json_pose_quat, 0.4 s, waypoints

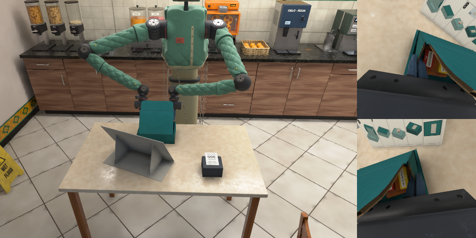R 539 -322 135, 69 -2 -72, -9 -99 -6, 2. L 545 -92 135, 69 -2 -72, 4 -100 6, 2. Base. Camera 2132 -44 1136, -84 -1 -54, -1 100 1
{"right": {"position": [0.539, -0.322, 0.135], "rotation": [0.009, -0.926, 0.051, -0.374], "gripper": 0.002}, "left": {"position": [0.545, -0.092, 0.135], "rotation": [0.022, 0.928, 0.028, 0.371], "gripper": 0.002}, "base": [0.000, 0.000, 0.000]}

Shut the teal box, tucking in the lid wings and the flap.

{"right": {"position": [0.531, -0.322, 0.110], "rotation": [0.013, -0.891, 0.051, -0.452], "gripper": 0.001}, "left": {"position": [0.536, -0.092, 0.113], "rotation": [0.024, 0.890, 0.029, 0.454], "gripper": 0.000}, "base": [0.000, 0.000, -0.001]}
